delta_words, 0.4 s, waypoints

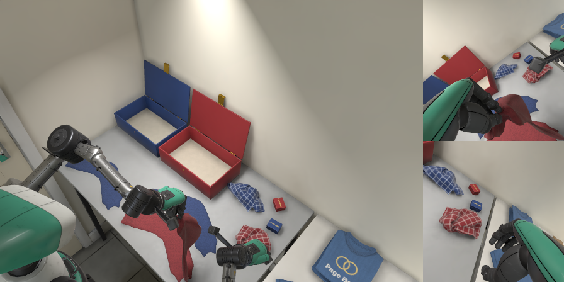R 116 1049 456, 0 100 0, 79 0 61, 40, tips 15 19 124, 21 74 125, 4 74 125, -13 74 122, -28 77 109. L -115 886 525, 0 100 1, -63 1 -78, 0, tips 15 -37 125, 22 -52 126, 1 -50 126, -12 -47 122, -28 -49 109. Base. Camera 1205, -1 73 69, 100 1 0

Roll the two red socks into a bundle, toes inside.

R right 0 open 1t499499500i500501500m500500499r500500500l500500500 L left 13 down 18 away 12 tipaway 0t504464481i497521490m503510494r500499500l500499500
